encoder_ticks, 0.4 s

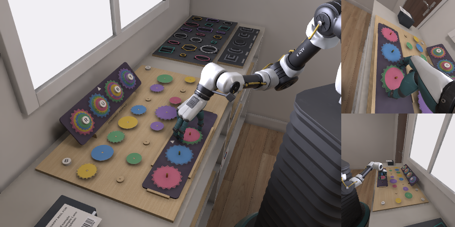R joints -9 30 121 31 -70 0, 401 -302 35, 1 0 -100, 96 26 1, 79, tips 15 -1 125, 24 94 125, 6 93 126, -10 41 66, -22 39 59. Torso joints 382. Base. Camera 793 435 756, -31 -73 -61, -93 38 2
1949,2391,3423,2400,1257,2051,79,15,-1,125,24,94,125,6,93,126,-10,41,66,-22,39,59,382,0,0,2048

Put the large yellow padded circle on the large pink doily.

1953,2412,3446,2411,1240,2075,78,15,0,125,24,93,125,6,94,125,-10,41,66,-21,39,60,382,0,0,2048
